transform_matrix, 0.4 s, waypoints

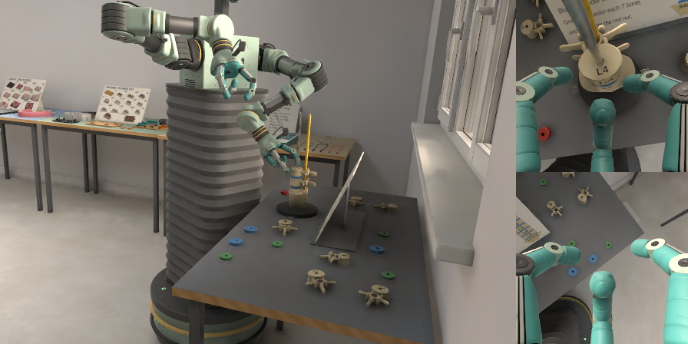R 527 -326 414, 57 -15 -80, -51 -84 -20, 50, tips 0 -34 139, 39 22 147, 18 -10 95. L 427 14 145, 59 32 -74, 66 -72 21, 50, tips 0 34 139, 39 -23 147, 18 11 95. Base. Camera 1461 -1083 523, -71 66 -25, 67 74 5
right matrix: 0.642 -0.508 0.575 0.527 -0.525 -0.837 -0.153 -0.326 0.559 -0.204 -0.804 0.414; gripper: 0.050; thumb: 0.000 -0.034 0.139; index: 0.039 0.022 0.147; middle: 0.018 -0.010 0.095
left matrix: 0.470 0.658 0.588 0.427 0.608 -0.725 0.324 0.014 0.639 0.205 -0.741 0.145; gripper: 0.050; thumb: 0.000 0.034 0.139; index: 0.039 -0.023 0.147; middle: 0.018 0.011 0.095
base: 0.000 0.000 0.000

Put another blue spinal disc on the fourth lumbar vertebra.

right matrix: 0.560 -0.623 0.547 0.533 -0.604 -0.759 -0.246 -0.325 0.568 -0.192 -0.801 0.307; thumb: 0.000 -0.033 0.139
left matrix: 0.515 0.657 0.550 0.394 0.609 -0.732 0.305 0.075 0.603 0.178 -0.778 0.189; index: 0.040 -0.023 0.147; middle: 0.017 0.011 0.095
